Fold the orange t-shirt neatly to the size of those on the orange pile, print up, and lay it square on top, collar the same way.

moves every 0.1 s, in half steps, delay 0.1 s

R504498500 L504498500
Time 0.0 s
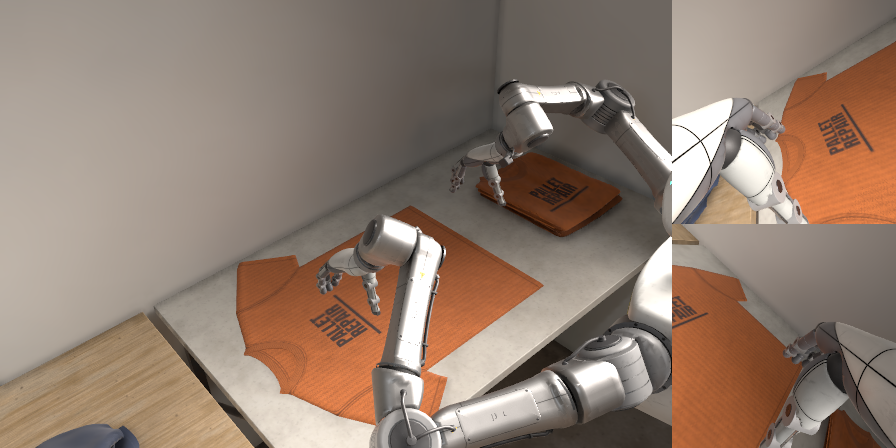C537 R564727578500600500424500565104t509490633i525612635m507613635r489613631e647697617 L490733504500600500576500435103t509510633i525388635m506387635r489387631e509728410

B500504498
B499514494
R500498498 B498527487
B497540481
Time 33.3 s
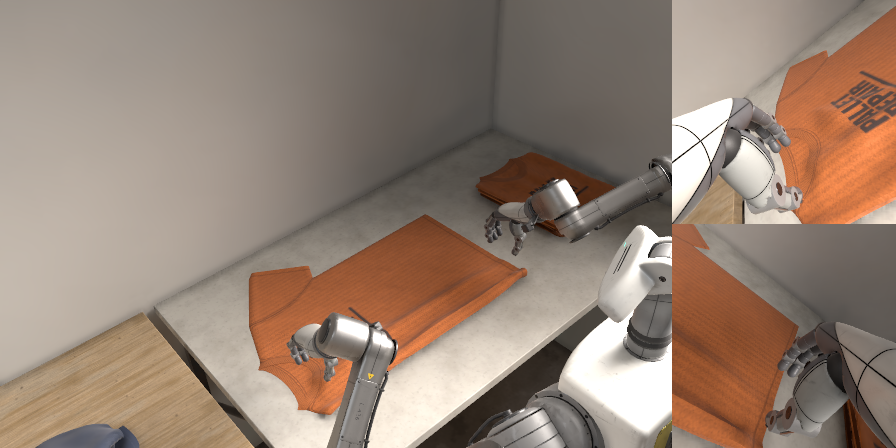C537 R581772590496600505437493578054t513516634i525586635m506586635r489586632e685704567 L465772497496600505562507422054t513484634i525414635m507414635r489414631e472776407

R439490577494500496500 L439492577496500496500e481458563
R439496577496500498500 L439498577498500498500
R443500574 L441502574
R447504568 L445506568502500500500
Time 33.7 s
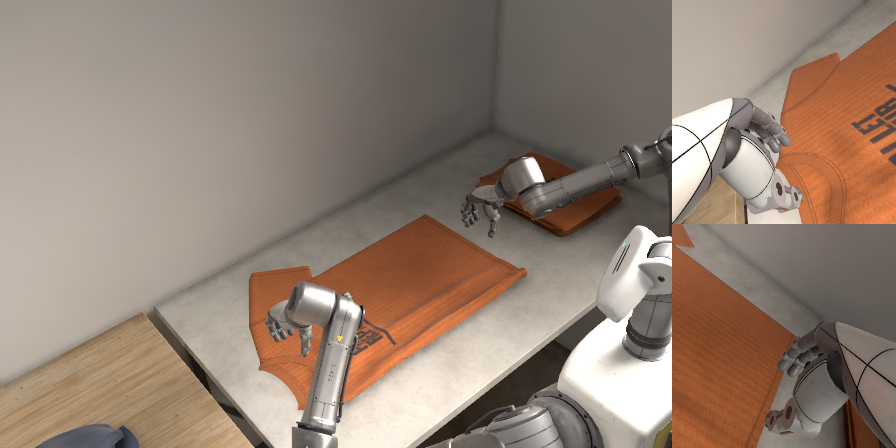C537 R568771607500600500437500578054t513516634i525586635m506586635r489586632e670704572 L452771513499600501562501422054t513484634i525414635m507414635r489414631e469768420

R456510556e441512515 L455510558
R466514545 L466512545
R481508525 L481510527
R494504510 L492504510
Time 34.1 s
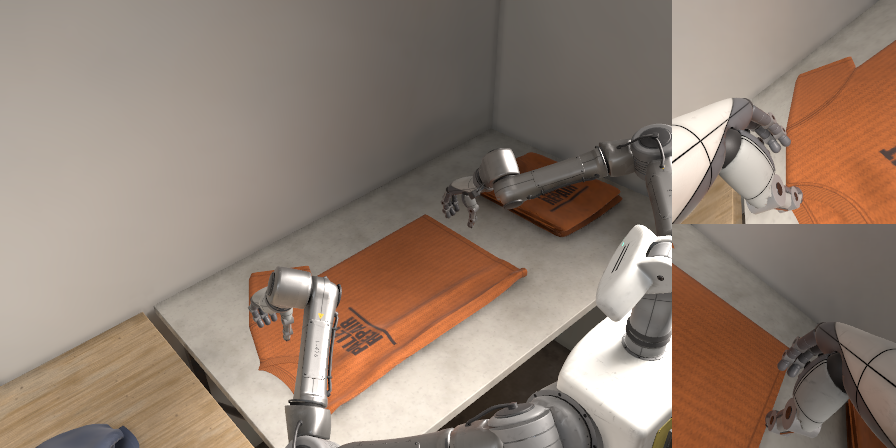C537 R559773618500600500437499578054t513516634i525586635m506586635r489586632e661706575 L443773525500600501562501422054t513484634i525414635m507414635r489414631e470766428

hold
hold
R496506506 L496508508
R487516515 L487518519
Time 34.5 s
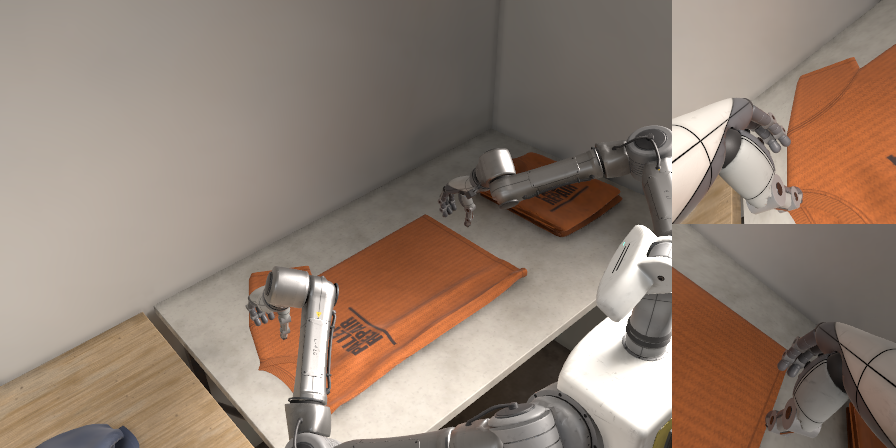C537 R558773619499600501437498578054t513516634i525586635m506586635r489586632e660707575 L442773525499600502562502422054t513484634i525414635m507414635r489414631e470766428

R479528525 L479528527
R475534529 L477534529
R477540527 L477538527
R481542523 L481540525
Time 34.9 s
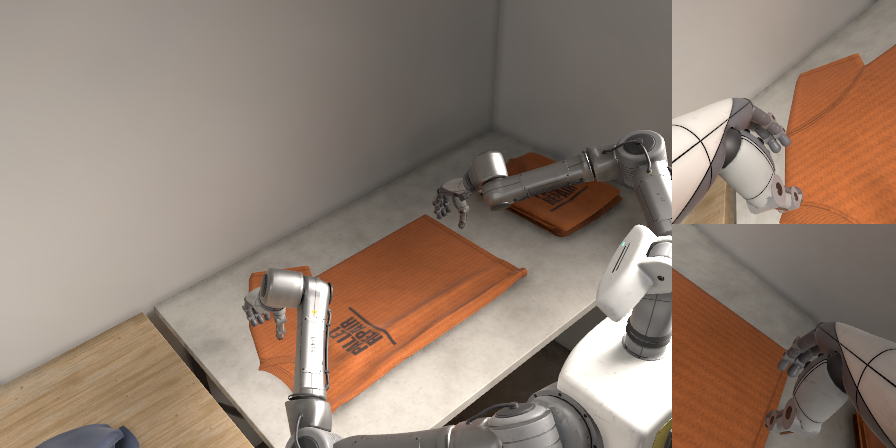C537 R553780624499600501437499578054t513516634i525586635m506586635r489586632e653712576 L437780532500600501562501422054t513484634i525414635m507414635r489414631e471767433

R487542517 L487542517
R491540512 L491540512
R496532506 L496534506
R498526502 L498526502
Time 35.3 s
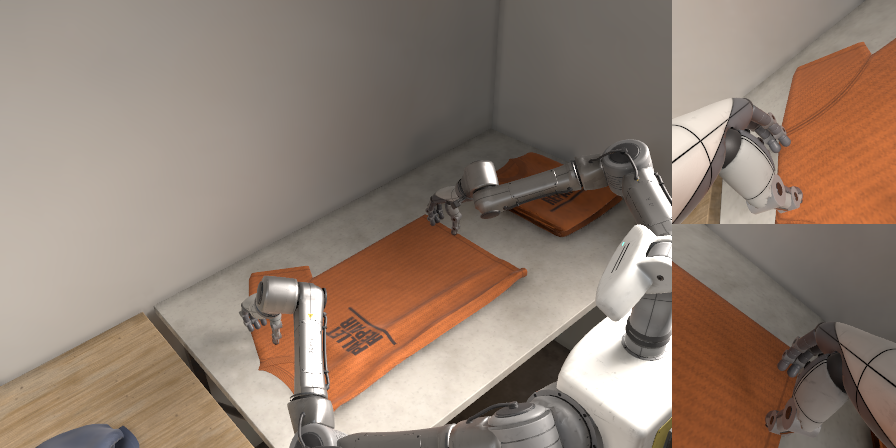C537 R551789628499600501437499578054t513516634i525586635m506586635r489586632e649718577 L434789535499600502562502422054t513484634i525414635m507414635r489414631e473770435

R500518500e486510501 L500518498
R502512498 L502512498
R502506498 L502506498
L502504498
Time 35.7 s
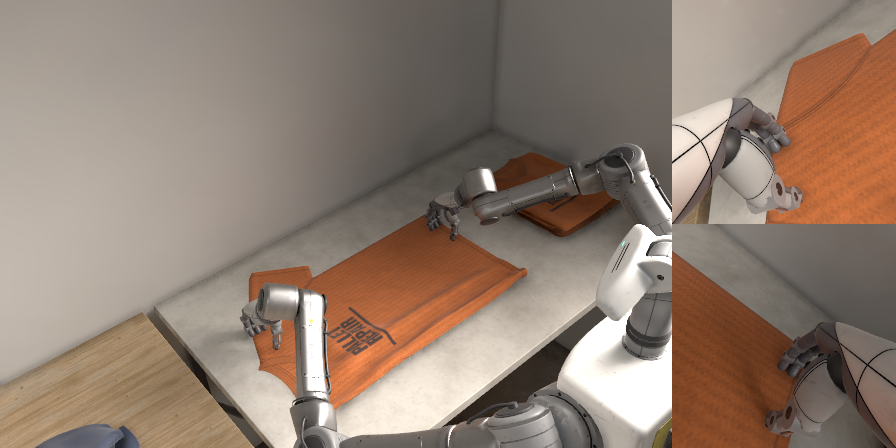C537 R550793629499600501437498578054t513516634i525586635m506586635r489586632e648719577 L434793536499600502562502422054t513484634i525414635m507414635r489414631e474771434

R502504498
hold
Rm500499500
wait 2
R502504496t500503500i500497500m500498500r500497500 L502502496t500498500i500503500m500502500r500503500
R504504492t501505500i500495500m500495500r500495500 L504502494t501495500i500505500m500504500r500505500
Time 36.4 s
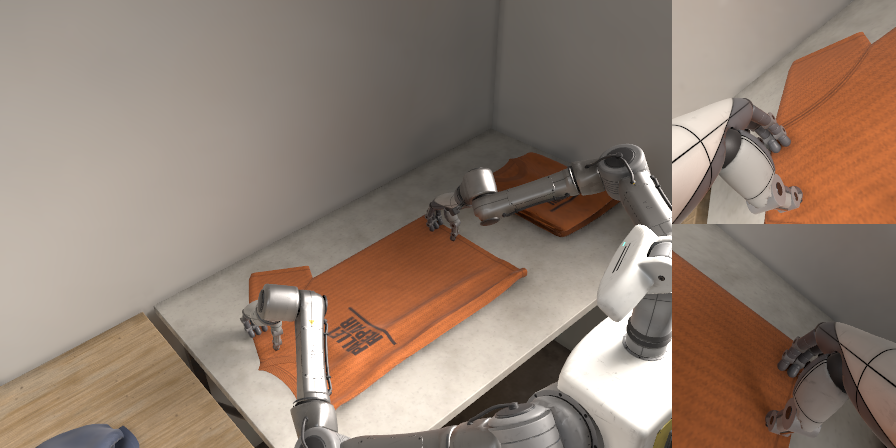C537 R550793628499600501437498578054t513516634i525586635m506586635r489586632e648719577 L434793536499600502562502422053t513484634i525414635m507414635r489414631e474772434

R506504490i500495500r500495500 L506502492m500504500r500505500
R506504492t501504500i500495500m500495500r500495500 L506502492i500505500m500504500r500505500
R506504494t501503500i500495500m500495500r500494500 L504502492t500497500i500505500m500504500r500505500
R506504492t500503500i500495500r500494500 L504502492t500497501i500505500m500504501r500505500
